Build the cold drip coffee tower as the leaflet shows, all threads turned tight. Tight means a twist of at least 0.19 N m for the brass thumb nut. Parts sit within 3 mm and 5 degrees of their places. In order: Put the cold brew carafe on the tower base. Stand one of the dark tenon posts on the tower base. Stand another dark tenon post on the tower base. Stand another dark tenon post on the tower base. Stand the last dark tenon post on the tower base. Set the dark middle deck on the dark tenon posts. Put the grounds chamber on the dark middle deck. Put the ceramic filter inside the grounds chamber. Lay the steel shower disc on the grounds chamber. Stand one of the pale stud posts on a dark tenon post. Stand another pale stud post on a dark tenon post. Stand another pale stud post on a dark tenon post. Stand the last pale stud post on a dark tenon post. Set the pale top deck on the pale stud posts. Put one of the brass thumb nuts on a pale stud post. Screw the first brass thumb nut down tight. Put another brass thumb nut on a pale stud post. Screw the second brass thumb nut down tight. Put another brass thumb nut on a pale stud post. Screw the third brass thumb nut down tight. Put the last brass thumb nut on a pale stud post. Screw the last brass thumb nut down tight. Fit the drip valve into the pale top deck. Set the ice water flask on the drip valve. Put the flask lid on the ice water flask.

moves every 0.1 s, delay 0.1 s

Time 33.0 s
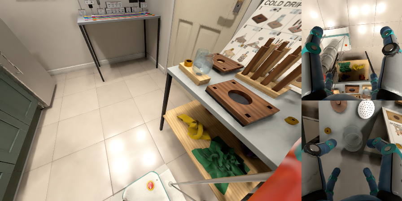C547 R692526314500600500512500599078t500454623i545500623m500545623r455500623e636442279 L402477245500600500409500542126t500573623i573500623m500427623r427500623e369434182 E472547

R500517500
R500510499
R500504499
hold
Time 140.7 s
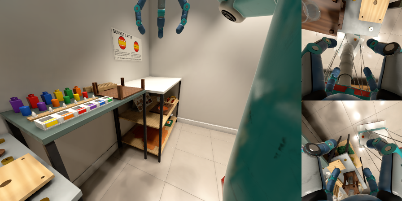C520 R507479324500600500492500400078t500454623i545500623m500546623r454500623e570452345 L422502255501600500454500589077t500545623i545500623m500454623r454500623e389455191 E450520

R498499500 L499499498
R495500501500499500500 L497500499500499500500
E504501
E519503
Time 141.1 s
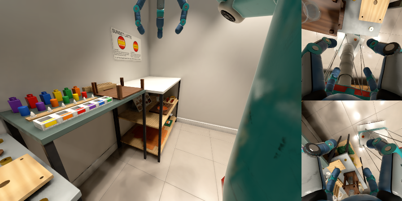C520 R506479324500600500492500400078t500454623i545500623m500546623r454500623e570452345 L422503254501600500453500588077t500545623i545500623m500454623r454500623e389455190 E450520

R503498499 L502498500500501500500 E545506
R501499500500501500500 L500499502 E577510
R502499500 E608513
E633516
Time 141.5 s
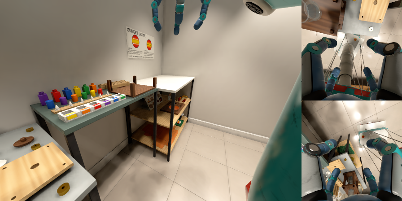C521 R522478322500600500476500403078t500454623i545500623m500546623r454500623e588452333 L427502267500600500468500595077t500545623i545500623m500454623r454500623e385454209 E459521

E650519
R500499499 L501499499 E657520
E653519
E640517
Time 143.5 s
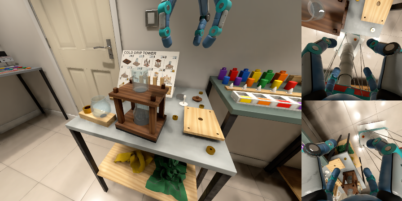C530 R599474236500600500400500491078t500454623i545500623m500546623r454500623e631448177 L516498307500600500579500561077t500545623i545500623m500454623r454500623e448450329 E530530

B498503547
B498505553
B498506559
R499499500 L499499500 B498508565
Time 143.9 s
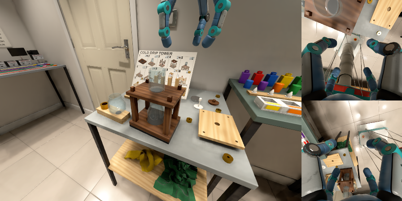C530 R599474236500600500400500491078t500454623i545500623m500546623r454500623e631448178 L516498308500600500579500561077t500545623i545500623m500454623r454500623e447450329 E530530

B497510570
B497511574
B497514579
B497516582
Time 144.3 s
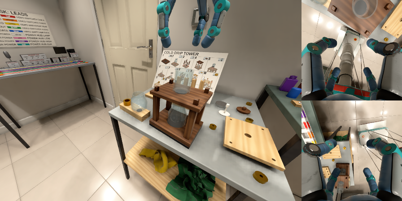C530 R599474236500600500400500491078t500454623i545500623m500546623r454500623e631448178 L516498308500600500579500561077t500545623i545500623m500454623r454500623e447451329 E530530

B497518585
R499498500 B497520587
L499499500 B498523588
B499526590
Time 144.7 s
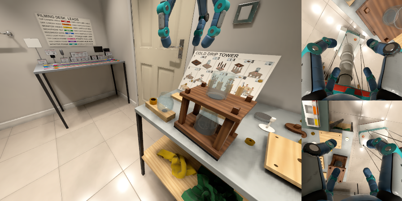C530 R599474237500600500400500491078t500454623i545500623m500546623r454500623e631448178 L516498308500600500579500561077t500545623i545500623m500454623r454500623e447450329 E530530

B501528591
B502530587
B502533577
B501535569
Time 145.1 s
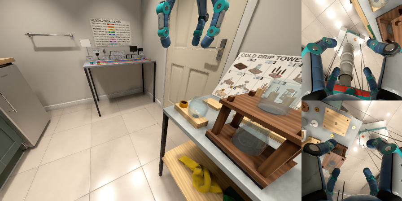C530 R599474237500600500400500491078t500454623i545500623m500546623r454500623e631448178 L515498308500600500579500561077t500545623i545500623m500454623r454500623e447450329 E530530

B501538563
B501541561
B501542561
B500544552
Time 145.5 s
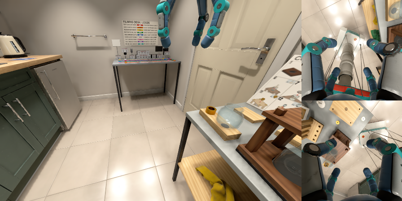C530 R599474237500600500400500491078t500454623i545500623m500546623r454500623e631448179 L515498308500600500579500561077t500545623i545500623m500454623r454500623e447451329 E530530

B500546542
R500499497 B500548543
B500550535
L500500502 B499551522
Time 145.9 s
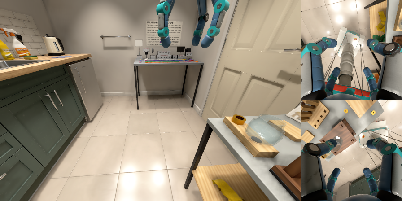C530 R599474236500600500400500491078t500454623i545500623m500546623r454500623e631448179 L515498308500600500579500561077t500545623i545500623m500454623r454500623e447451330 E530530

R501499497 B499552518
B499552520
B499554508
hold
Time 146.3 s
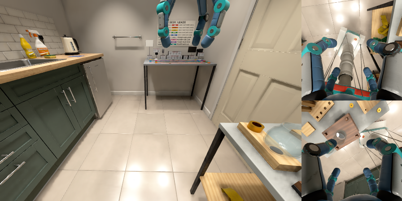C530 R598474236500600500400500491078t500454623i545500623m500546623r454500623e631448179 L515498308500600500579500561077t500545623i545500623m500454623r454500623e447451330 E530530

L502498497
hold
hold
R500499500
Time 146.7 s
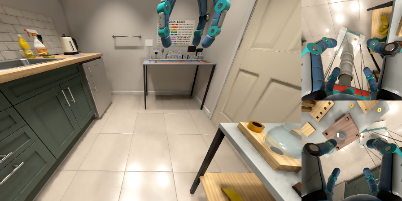C530 R598474236500600500400500491078t500454623i545500623m500546623r454500623e631448178 L516498307500600500579500561077t500545623i545500623m500454623r454500623e447450329 E530530

hold
hold
hold
hold
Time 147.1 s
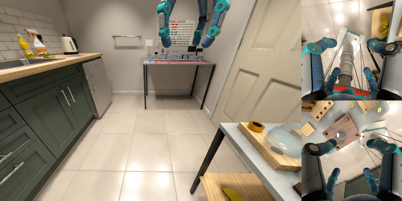C530 R599474236500600500400500491078t500454623i545500623m500546623r454500623e631448178 L516498308500600500579500561077t500545623i545500623m500454623r454500623e447450329 E530530

hold
B500500500
hold
hold
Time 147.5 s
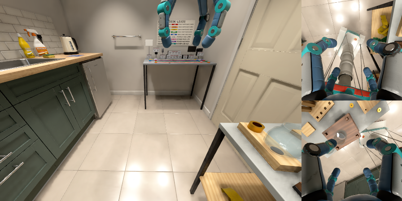C530 R599474236500600500400500491078t500454623i545500623m500546623r454500623e631448178 L516498308500600500579500561077t500545623i545500623m500454623r454500623e447450329 E530530

R499499503 L498499501
R498498500
R499498497 L499498497 E497499
E482498
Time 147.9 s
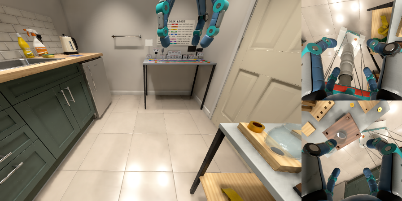C530 R598474237500600500400500491078t500454623i545500623m500546623r454500623e631448179 L515498308500600500579500561077t500545623i545500623m500454623r454500623e447450329 E530530

R500499499 L502499500 E455494
E423490
E392486
E367484
